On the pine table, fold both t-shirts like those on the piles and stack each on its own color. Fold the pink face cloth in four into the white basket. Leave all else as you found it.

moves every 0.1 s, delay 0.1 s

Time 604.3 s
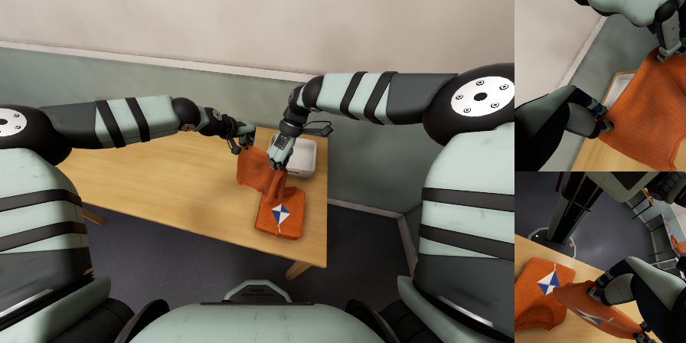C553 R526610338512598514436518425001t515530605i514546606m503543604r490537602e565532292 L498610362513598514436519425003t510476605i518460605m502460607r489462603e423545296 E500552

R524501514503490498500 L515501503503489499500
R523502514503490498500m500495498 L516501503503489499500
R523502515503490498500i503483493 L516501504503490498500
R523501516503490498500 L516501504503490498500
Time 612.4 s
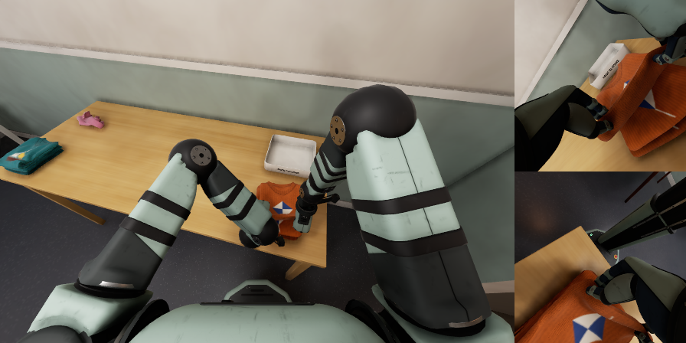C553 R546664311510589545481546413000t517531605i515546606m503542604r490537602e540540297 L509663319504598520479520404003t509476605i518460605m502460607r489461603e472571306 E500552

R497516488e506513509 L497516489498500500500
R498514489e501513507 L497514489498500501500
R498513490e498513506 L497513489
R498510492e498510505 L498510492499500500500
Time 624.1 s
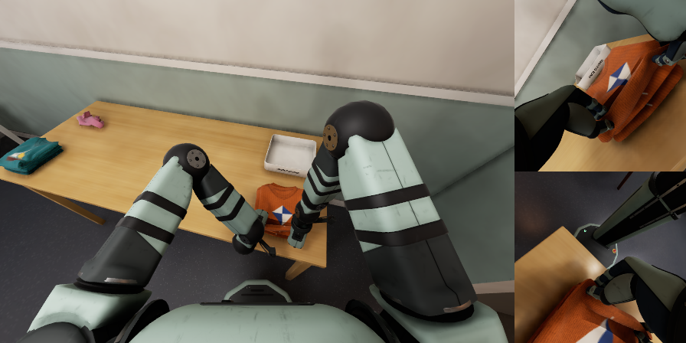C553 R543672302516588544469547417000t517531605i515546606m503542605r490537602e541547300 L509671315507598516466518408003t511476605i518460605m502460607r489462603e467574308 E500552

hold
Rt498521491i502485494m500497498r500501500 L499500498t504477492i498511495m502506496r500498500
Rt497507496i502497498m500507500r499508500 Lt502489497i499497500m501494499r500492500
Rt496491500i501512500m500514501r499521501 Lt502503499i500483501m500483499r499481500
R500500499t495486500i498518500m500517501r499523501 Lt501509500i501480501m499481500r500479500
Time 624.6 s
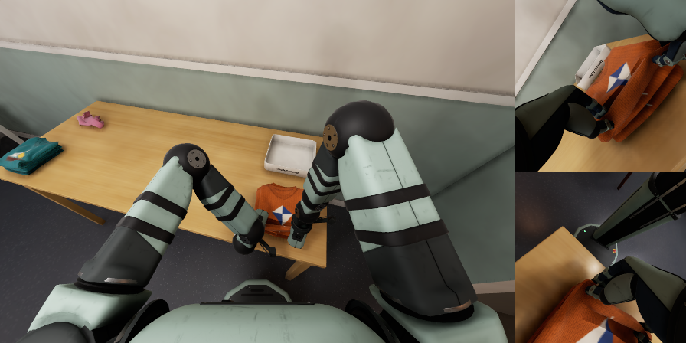C553 R543672302516588544469547417003t517530604i519546606m503546605r490541602e541547300 L508671315507598516466518408005t511474604i517457606m504456606r489457603e467574308 E500552

Rt496483500i498517498m500516500r500517500 Lt501512501i501479499m500484499r500484500
Rt498489500i499509499m500509500r500509499 Lt500509500i500489499m500490499r501491499
Rt499496500i500502499 Lt500503500i500497499m500496499
hold
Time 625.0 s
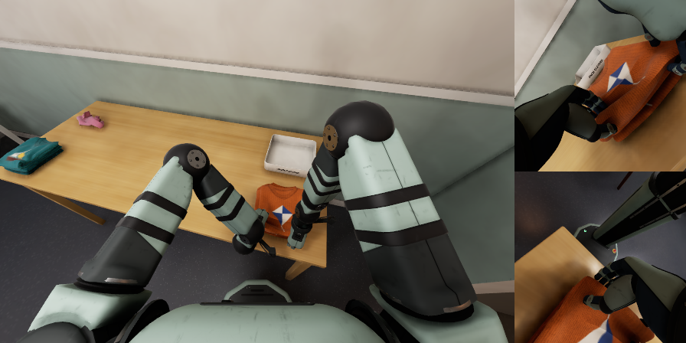C553 R543672302517588544469547417036t512515604i517563605m503563605r489563602e541547300 L508671315507598516466518408035t512485604i518437605m503437605r490437602e467574308 E500552

Rt500501500
hold
Rm500499500
L500500498500500501500
R500500499
R500501499 L500500498
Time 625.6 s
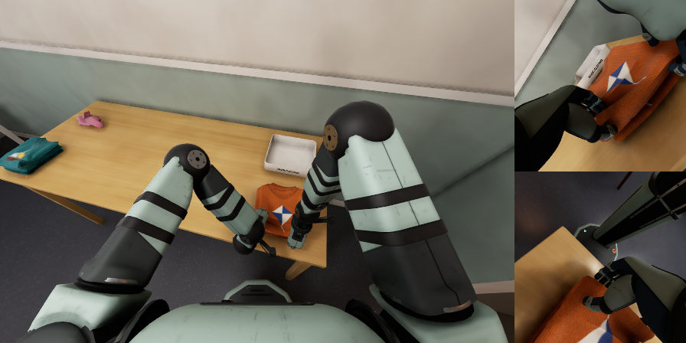C553 R543672302517588544469547417034t512516604i518563605m503562605r489563602e541547300 L508671315506599516466517408035t512484605i518437605m503437605r490437602e467574307 E500552

L500500499
R499501499 L499501499
R499501499500499499500
hold
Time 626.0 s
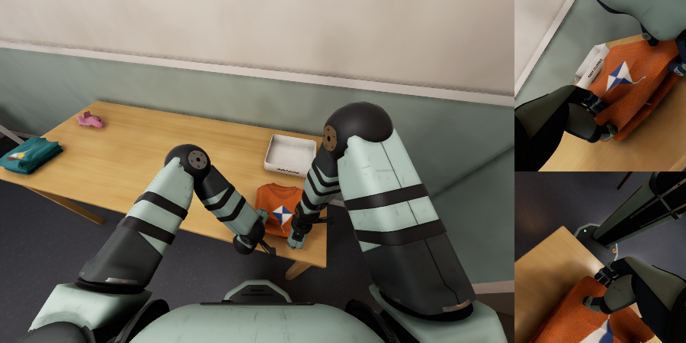C553 R543672302517588544470547417034t512516604i518563605m503562605r489563602e540548301 L508671315506599516466517408035t512484605i518437605m503437605r490437602e467575307 E500552

L500499498
hold
hold
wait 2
R500494496 L499494498
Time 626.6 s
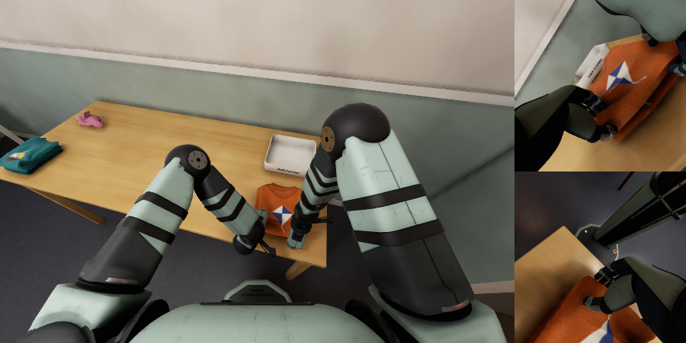C553 R543672302517588544470547417034t512516604i518563605m503562605r489563602e540548301 L508671315506599516466517408035t512484605i518437605m503437605r490437602e467575307 E500552

R500488494 L498487498
R500482492500501501500 L497480497
R500478491500502501500 L496476497500499500500
R501477494499508502500 L494477498499498500500
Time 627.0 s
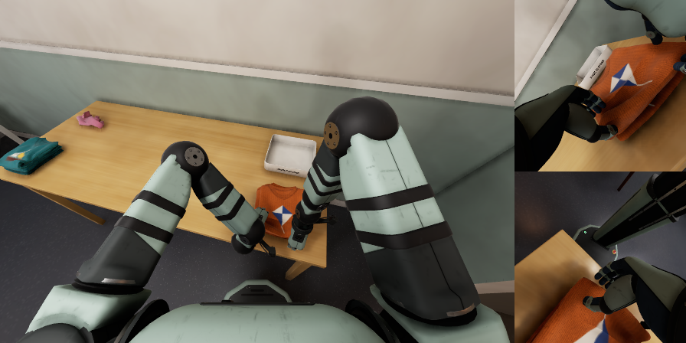C553 R543667300517588544469547417034t512516604i518563605m503562605r489563602e541541297 L507666314506599516466517408035t512484605i518437605m503437605r490437602e466570307 E500552

R502479499497513503500 L492480500499497500500
R505482502496516503500 L490484501499496501500
R508484504496516504500 L488486502499496501500
R510485504496517504500 L486486502498496501500
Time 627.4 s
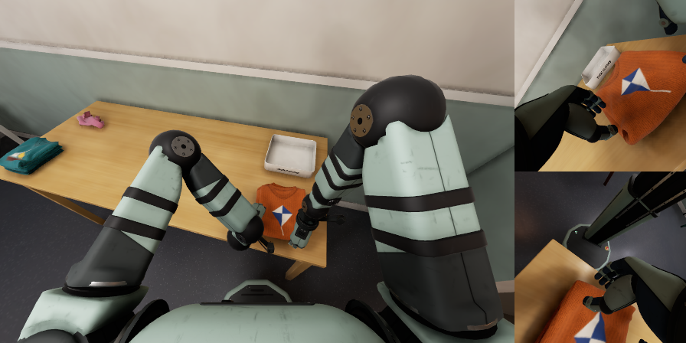C553 R545659300521591537452542423034t512516604i518563605m503562605r489563602e549534294 L504658315504599515470516406035t512484605i518437605m503437605r490437602e464563307 E500552

R511486504496517504500 L484487502498496500500
R511487504496516503500 L483488502499497500500
R513488505496516503500 L482489503499497500500
R514488506496517504500 L481490504499496501500
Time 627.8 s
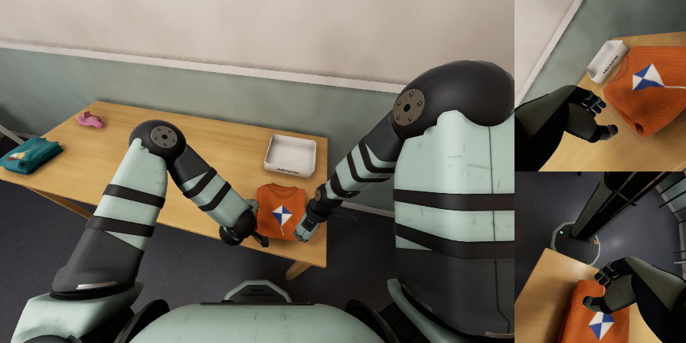C553 R549654301523594526433535434034t512516604i518563605m503562605r489563602e560531292 L497653316504599513475513404035t512484605i518437605m503437605r490437602e456557306 E500552

R513489507496517504500 L481491504499496501500
R513490507496516504500 L481492504499496501500
R512491506497516503500 L482492504498496500500e472494497
R511491506498517503500 L482492504498497500500e472495496
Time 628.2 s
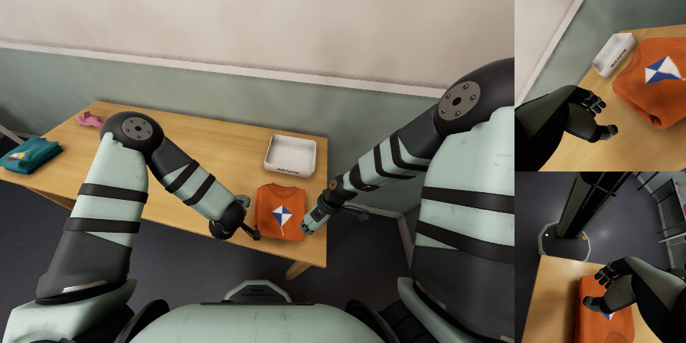C553 R556649304523596514416527453034t512516604i518563605m503562605r489563602e570530289 L488649319502599511481511402035t512484605i518437605m503437605r490437602e447553305 E500552

R509491505498517504500 L482491503499497500500e472495496
R509491506499517504500 L482491502499497500500
R509492506500517503500 L483492503499497500500
R509492506501517503500 L483492503499498501500
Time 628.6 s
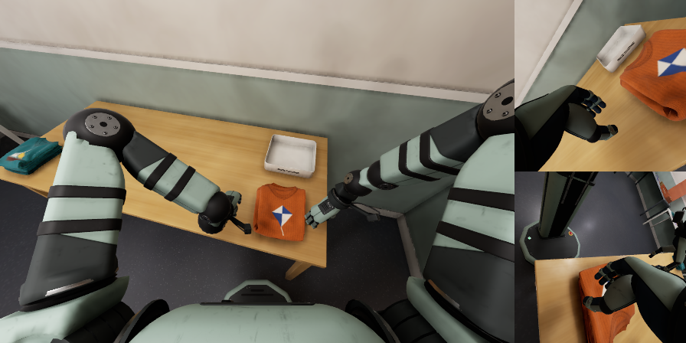C553 R559646307520598507406522472034t512516604i518563605m503562605r489563602e580529285 L482646320502600509485509402035t512484605i518437605m503437605r490437602e437551303 E500552

R508492506501517503500 L482492503498498501500
R508492506501517503500 L482493503498498500500
R508492507501517503500 L481493504499497500500
R508492507501517503500 L481493504499497500500
